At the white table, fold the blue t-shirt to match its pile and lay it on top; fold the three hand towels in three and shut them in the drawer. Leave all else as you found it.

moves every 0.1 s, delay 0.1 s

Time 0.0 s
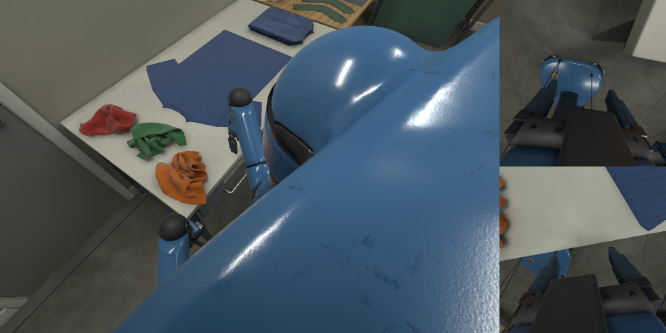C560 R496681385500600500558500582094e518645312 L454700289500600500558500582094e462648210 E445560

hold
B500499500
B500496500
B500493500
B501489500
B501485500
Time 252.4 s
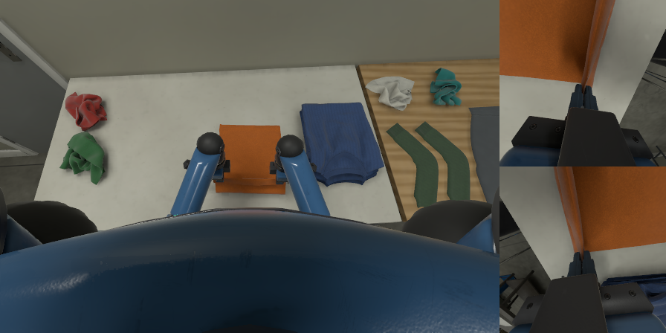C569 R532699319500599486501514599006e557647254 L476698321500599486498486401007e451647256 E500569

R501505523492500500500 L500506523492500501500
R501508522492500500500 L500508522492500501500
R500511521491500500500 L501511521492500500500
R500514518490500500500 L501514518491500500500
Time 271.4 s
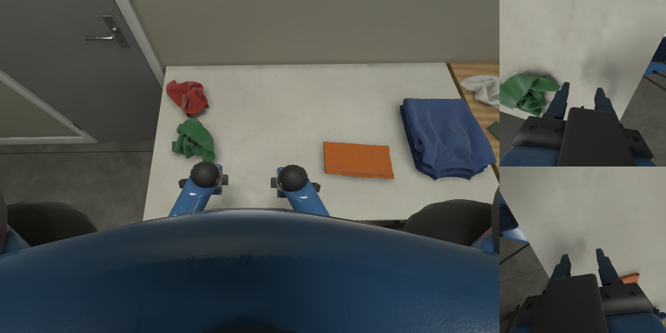C569 R533693311501598521501479598050e571643229 L475693314501598521499521402050e440644230 E500569

B498517501
B498511501
B499505500
hold
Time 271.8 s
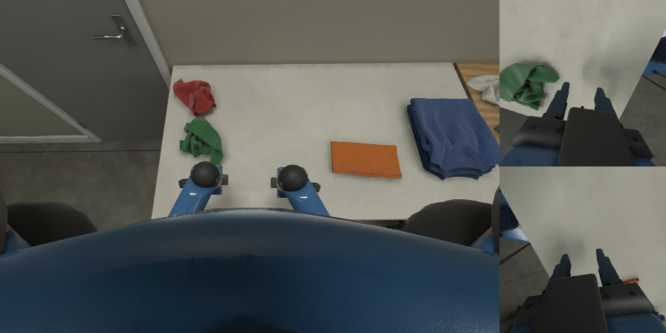C569 R533693311501598521501479598050e572643229 L475693314501598521499521402050e440644230 E500569

hold
hold
hold
hold
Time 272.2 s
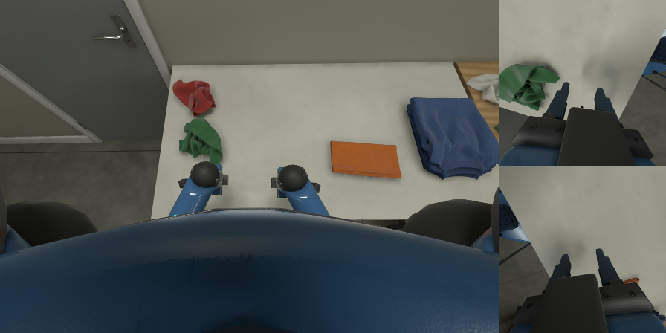C569 R532693311501598521501479598050e570643229 L475693314500598521499521402050e438644230 E500569

hold
hold
hold
hold
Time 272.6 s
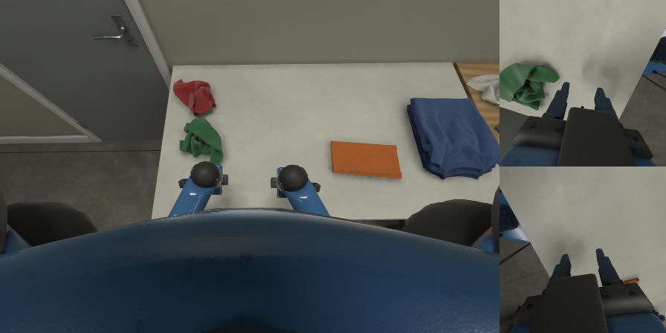C569 R533693311501598521501479598050e571643229 L475693314500598521499521402050e439644230 E500569

R497500501501504501500 L497498503501501500500
R494500503502508503497 L493495507502502500497
R490499505502512504500 L489493510503503500500
R487499506502516506500 L486492513505503499500
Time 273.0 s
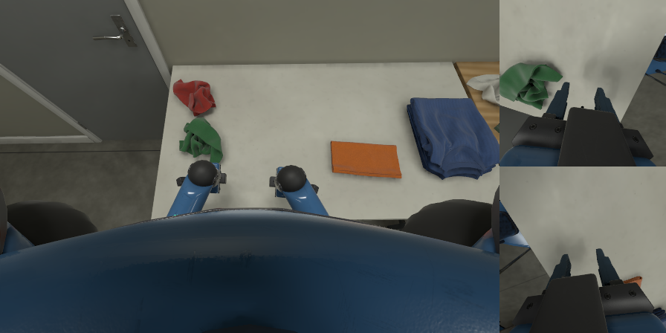C569 R530693312500597523513477597050e571643230 L472691316501597524496524403050e440644229 E500569

R486500506503517507500 L485492514505503499500
R487500506503517507500 L486492515505504500497
R487500506502517507497 L486492515506504499500
R487500506502516507495 L485493515506504499500
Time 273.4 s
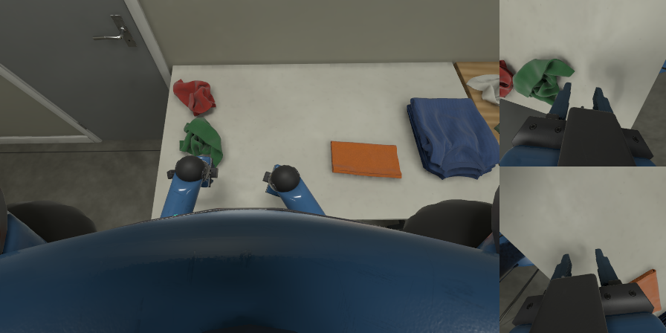C569 R524693315496596527540476589044e571644233 L466688323505595531491532406044e444643228 E500569

R486499506502515507500 L485495514506504499500
R486499506501515507500 L486496514505504499497
R486500506501515508500 L486496514505503499500
R486500506502514508497 L486497515506503498500
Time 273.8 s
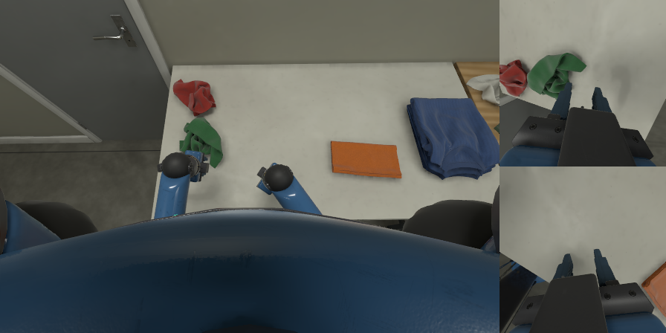C569 R518693318493595531562480576042e570645236 L459686329508592539486539409041e448644228 E500569

R486499506502514508500 L486498514506504498500
R486500506501514508500 L485499514506504498500
R485501506501514508500 L484500515506504498500
R484502506502514509500 L484501515507504498497
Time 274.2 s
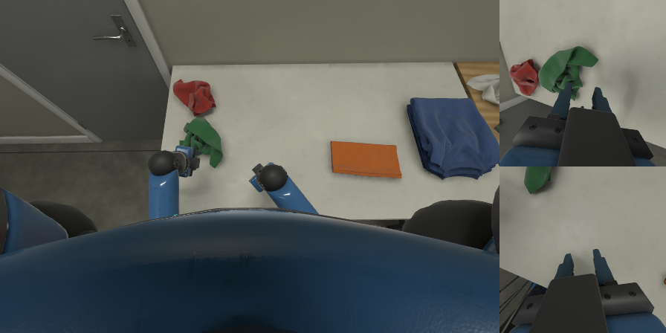C569 R512694320489593535579487560039e569645239 L453686336514588546482548414041e452644230 E500569

R484502506502514510500 L484502515507504497500
R484503505501514511500 L484503514507504496500
R484504505501514512500 L483503514508504496500
R484505505501514512497 L483503515508504497500
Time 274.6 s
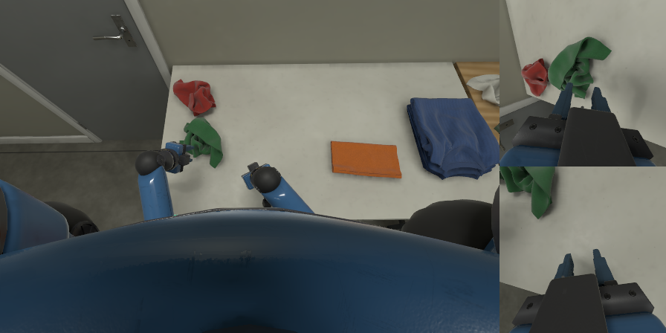C569 R504695323482590540591500541039e569646240 L445687342522581554480558421038e455645234 E500569

R484505506501513512500 L485504514507504497500
R484505506500513512500 L486504514507504497500
R485505506500513513500 L486504514507504497500
R486505505500513512500 L487504514506504497500
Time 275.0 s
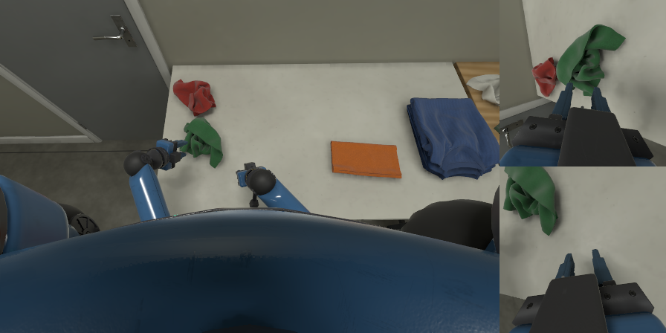C569 R497697326474585545596518521036e568646242 L439689348530573561478568430038e456646240 E500569

R486505505499513512500 L489504513505504497500
R487504505498513512500 L492504512504504497500
R488505505498512511500 L494505512503504498500
R488505505498512511500 L494505512503503498497
